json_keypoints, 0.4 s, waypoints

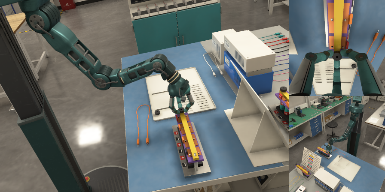R 516 -244 123, 0 0 -100, -76 65 0, 23, tips 0 -19 152, 17 10 153, -17 10 153. Base. Camera 202 -1139 880, 15 81 -57, 94 -29 -18
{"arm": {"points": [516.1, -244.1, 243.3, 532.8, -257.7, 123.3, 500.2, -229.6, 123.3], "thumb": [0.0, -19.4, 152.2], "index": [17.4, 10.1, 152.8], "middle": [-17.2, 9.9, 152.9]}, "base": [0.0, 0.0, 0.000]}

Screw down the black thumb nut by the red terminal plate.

{"arm": {"points": [515.8, -244.1, 243.1, 525.6, -254.0, 123.1, 507.4, -233.5, 123.1], "thumb": [0.0, -10.4, 148.4], "index": [4.4, 2.8, 146.0], "middle": [-4.1, 2.6, 146.0]}}
